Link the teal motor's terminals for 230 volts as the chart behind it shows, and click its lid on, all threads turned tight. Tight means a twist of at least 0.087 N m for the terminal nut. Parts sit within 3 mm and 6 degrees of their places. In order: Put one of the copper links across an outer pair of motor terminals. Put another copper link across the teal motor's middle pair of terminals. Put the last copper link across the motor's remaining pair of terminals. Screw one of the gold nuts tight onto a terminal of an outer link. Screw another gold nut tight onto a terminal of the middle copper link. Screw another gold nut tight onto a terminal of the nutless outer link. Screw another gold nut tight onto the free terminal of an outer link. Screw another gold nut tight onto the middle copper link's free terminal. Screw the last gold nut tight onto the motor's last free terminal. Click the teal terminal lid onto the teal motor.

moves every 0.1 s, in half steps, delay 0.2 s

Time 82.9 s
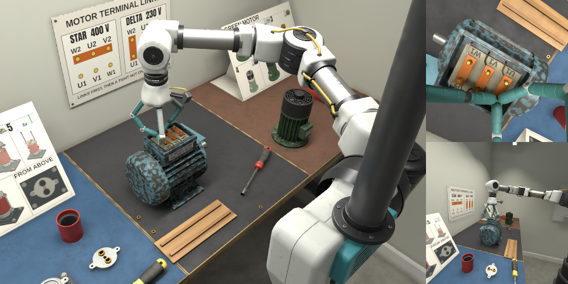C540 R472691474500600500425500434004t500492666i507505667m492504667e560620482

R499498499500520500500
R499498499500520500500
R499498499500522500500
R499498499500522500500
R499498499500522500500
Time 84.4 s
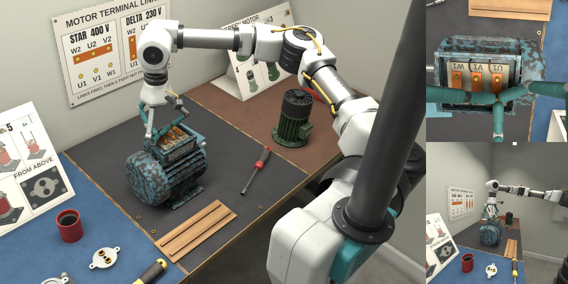C540 R472691475500600500404500473005t500492666i509504667m494506667e560620482

Rt500516489i479489486m518489487
hold
hold
Rt500508495i488494494m509493494
Rt500499500i499500500m500499500
Ri500500501m499500500
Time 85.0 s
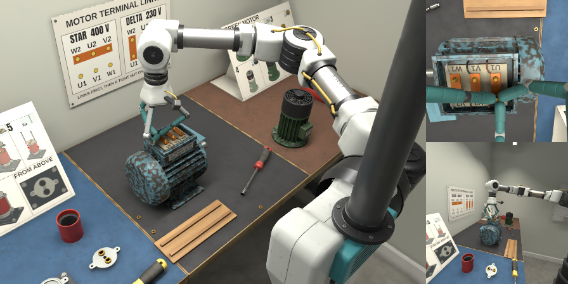C540 R472691475500600500402500478005t500491666i509503667m496507667e561620482

Rt500498500i501501500m498501500
Rt500497500i502501500
Rt500496500i503502500m497502500
Rt500495501i505503500m494502500
Rt500497501i503503500m494501500
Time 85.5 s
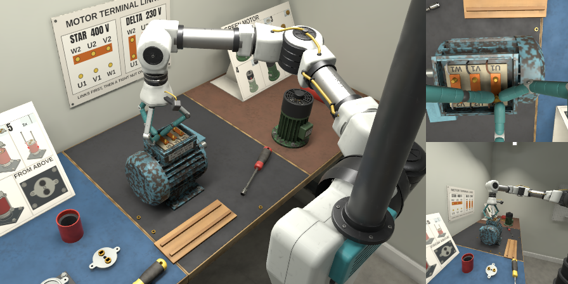C540 R472691475500600500402500478010t500488666i511505667m493508667e560620482

Rt500498501m495499500
hold
hold
hold
R499494496500452500500i498500499m501499500
R499492496500406500500t500505498i493497497m506496497
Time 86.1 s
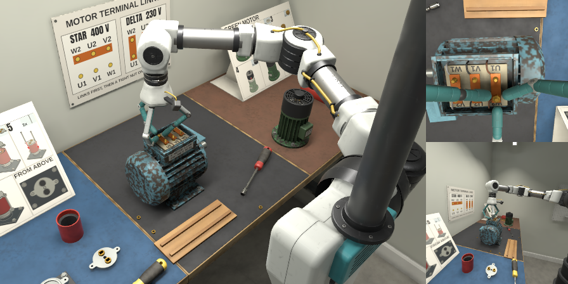C540 R472691475500600500402500478018t500484667i514507667m487508667e561620482

R500492494500372500500t500501500i498499500m501499500
R501496496500362500500t500505497i494496497m506497497
R501498496500358500500t500499502i502501502m498501502
R503498497501358501500t500499502
R500496497501358501500
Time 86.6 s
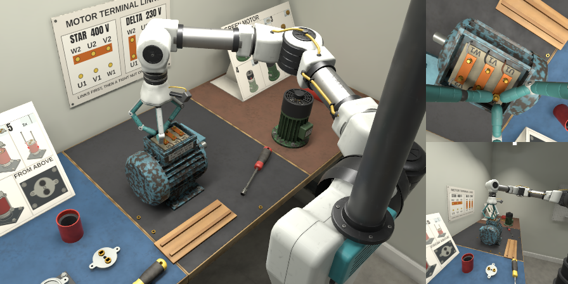C540 R472691474500600499444500417007t500489665i508505665m492505665e560621483

R500496497501358501500e501502501
R500498497501358499500
R500498497501358499500
R500498497500358500500
R503498497500360500500
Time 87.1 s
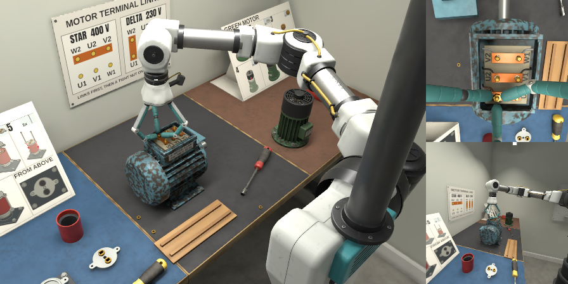C540 R472691474500600500546500411014t500487668i511506668m488507667e560622483

R503498497500360500500
R501498499500358500500
R500498497500358500500
R500498497500358500500
R499498499500358500500e500500500
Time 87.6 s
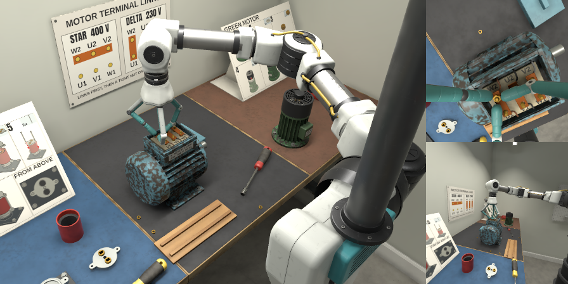C540 R472690474500600500600500497014t500487668i511506668m488507667e560624483

R499498499500358500500
R499496499500358500500
R500498497500360500500
R500498497500360500500
R499498496500358500500
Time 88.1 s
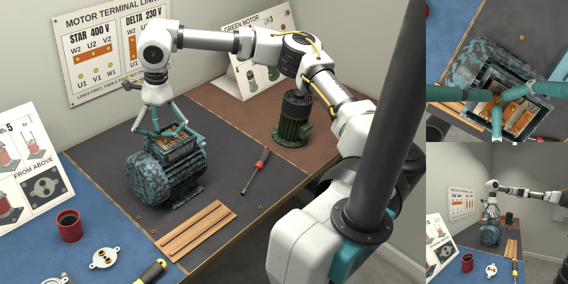C540 R472690475500600500551500586014t500487668i511506668m488507667e560624483

R499496496500358500500
R499498496500358500500
R500500497500358500500
R500502497500366500500t500503500i498499500m502499500
R500502497500400500500t500505500i496498500m504498500
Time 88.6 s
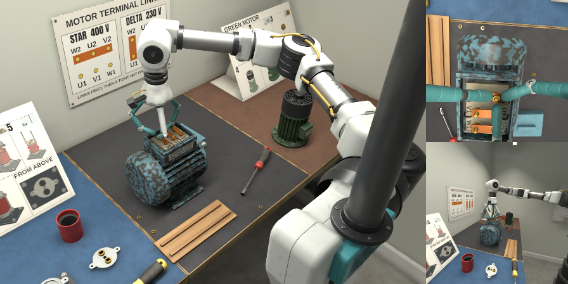C540 R472691475500600500440500580014t500487668i511506668m488507667e560625483

R500500497500440500500t500505500i496497500m504498500
Rt500501500i496497500m504498500
Rt500499500i496497500m504498500
Rt500504498i496498498m503498498
Rt500506497i495498497m504498497
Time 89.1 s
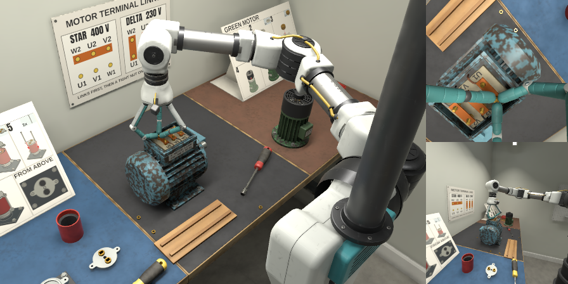C540 R472691475500600500411500545005t500491668i507504668m492504668e560626483

hold
Ri495497496m505497496
Ri494497496m506496496
Rt500505498i493496496m507496496
Rt500505497i492496495m507495495
hold
Rt500507496i491495494m509495494
hold
Rt500508495i489494493m510494493
hold
Rt500509495i488493492m512493492
hold
Rt500510494i486492491m513492491
hold
Rt500511493i485492490m515491490
Rt500512493i484491490
Rt500513492i484491489m516490489
Ri483490488m517490489
hold
Rt500514491i482490487m518489487
Rt500515490i481489486
Ri480489486m519488486
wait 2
R499500499500506500500
R499500499500514500500
R499500499500518500500e496494499
